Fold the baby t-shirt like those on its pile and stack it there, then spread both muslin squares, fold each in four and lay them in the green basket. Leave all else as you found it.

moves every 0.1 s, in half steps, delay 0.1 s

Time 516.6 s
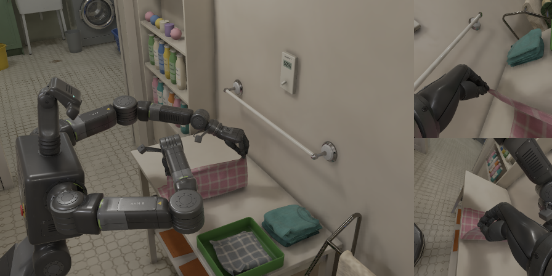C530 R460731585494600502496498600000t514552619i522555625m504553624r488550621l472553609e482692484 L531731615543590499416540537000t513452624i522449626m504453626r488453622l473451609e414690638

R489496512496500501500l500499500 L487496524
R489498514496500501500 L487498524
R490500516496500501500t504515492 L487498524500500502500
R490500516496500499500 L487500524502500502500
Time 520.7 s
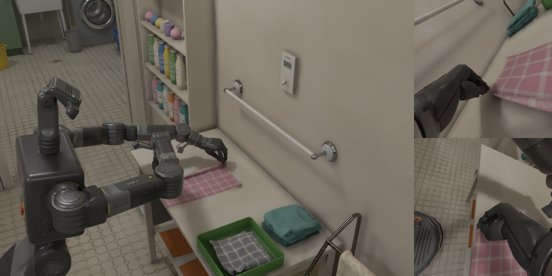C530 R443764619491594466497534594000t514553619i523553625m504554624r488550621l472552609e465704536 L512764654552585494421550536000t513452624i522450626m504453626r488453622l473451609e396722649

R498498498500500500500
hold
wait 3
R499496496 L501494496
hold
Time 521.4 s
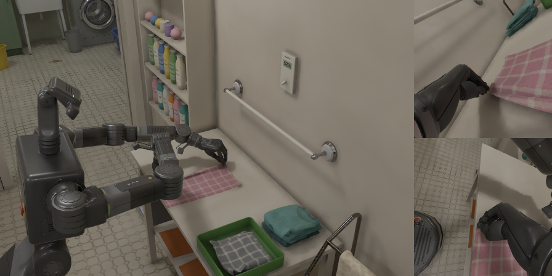C530 R443765619491593466497534594000t514553619i523553625m504554624r488550621l472552609e464705536 L512765654552585494421550536000t513452624i522450626m504453626r488453622l473451609e396722648

L501496496
hold
hold
hold
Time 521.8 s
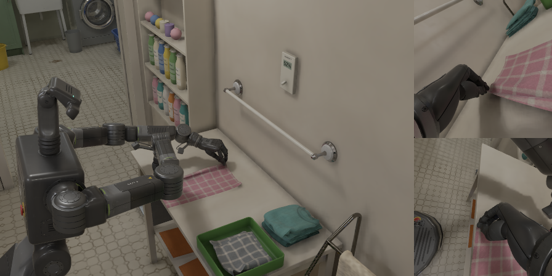C530 R443765619491593466497534594000t514553619i523553625m504554624r488550621l472552609e465705536 L513765654552585494421550536000t513452624i522450626m504453626r488453622l473451609e396722648

R496500501 L495498505
R492500507 L494498511
R492502511 L493500515
R492502511 L493502513
R490502508 L494502511
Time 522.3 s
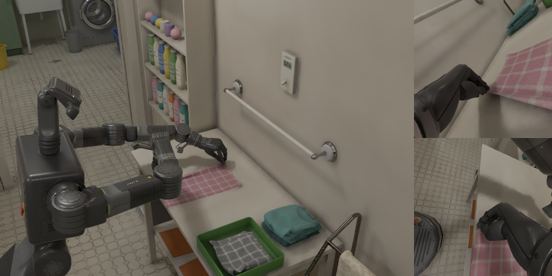C530 R442766621491593466497534594000t514553619i523553625m504554624r488550621l472552609e463705538 L512765657552585494421550536000t513452624i522450626m504453626r488453622l473451609e396723648

R491502506 L494502509
R492504507 L494502509
R492504507 L494502509
R492506507 L494502509
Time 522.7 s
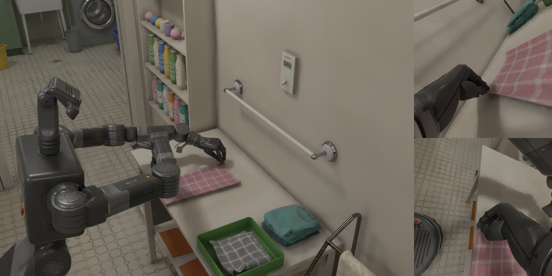C530 R440766623491594466497534594000t514553619i523553625m504554624r488550621l472552609e461706540 L511767659552585494421550536000t513452624i522450626m504453626r488453622l473451609e396723648

R493506505 L494504507
R494504501
L500498500500500500500
hold
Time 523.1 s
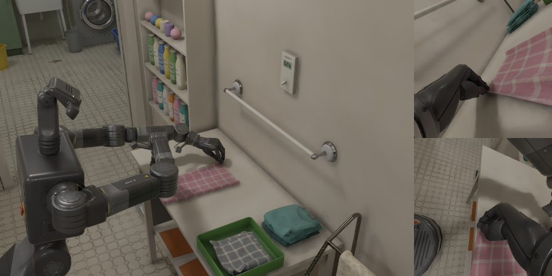C530 R440767624491594466497534594000t514553619i523553625m504554624r488549621l472552609e460706541 L510768660552585494421550535000t513452624i522450626m504453626r488453622l473451609e396724647

hold
L498498498
Rt504512494i497487495m500494498 Lt505473487i497517492m501508495r500499500l500499500
R496498497t502501499i497494497m500498499r500504501l500503500 L498496498t504488494i498508496m500501497r500495500l499495500
Rt501489504i498501500m500502501r500507501l500505500 Lt502506500i499495500m500493499r500493500l499492500
Rt501484505i498505501m500503501r500508500l500505500 Lt502511501i500493501m500490501r500493500l500491500
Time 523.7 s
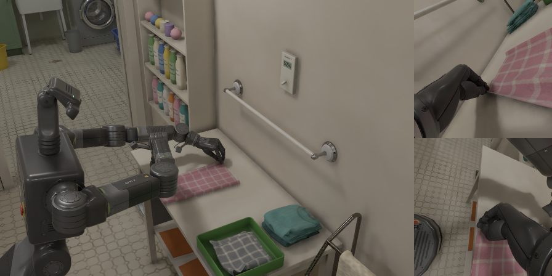C530 R439767624491594466497534594000t514552619i523552625m504554624r488550621l472553609e460706541 L510767660552585494421550535000t513452624i522449626m504452626r488451622l472450609e396724647

Rt502482506i499505501m500503501r500507500l500505500 Lt503514501i499492500m500493500r500493500
Rt501490503r500503500 Lt503515501m500496500l501496500
Rt500497501i500501500 Lt501505500i499499499
Rt500501500l500501500 L498496498i500501500
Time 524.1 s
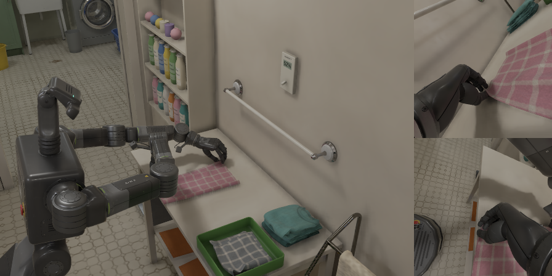C530 R439768624491593466497534594008t515535625i521558626m504557625r488558621l472559609e460706541 L510767661552585494421550535007t516464624i521441625m504443625r488442621l473440609e396724647

R500496498t500498500i500502500m500503500r500503500l500503500 Lt500504501i500498500m500497500r500497500l500497500
Rl500503500 L498496498t499505501i500498500
R500494500t500496500i500504500m500504500r500504500l500504500 L496494497t499509501i500495500m500495500r500495500l500495500
R498494500t500496500i500504500m500504500r500504500l500504500 Lt499509501
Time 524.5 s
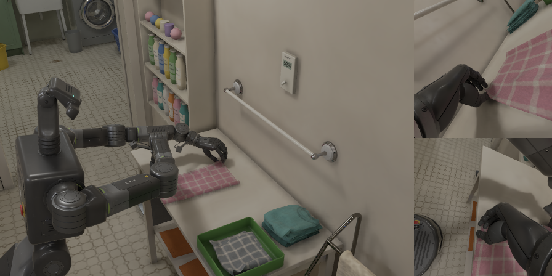C530 R439767624491593466497534594011t515534625i521560626m504560625r488561621l472562609e460706541 L510767661552585494421550535011t515466624i521440625m504440625r488439621l473437609e396724647

R496492501502502500500i500504500l500504500 L494494501t500509500i500497500m500496500r500497500l500497500
R495492505506502501500t500497500m500502500r500502500 L491494504i500498500r500498500l500498500
R494490507508504500500i500502500m500502500r500502500l500502500 L486492507t500507500i500498500m500498500r500498500l500498500
R495490505510506500500 L484492507
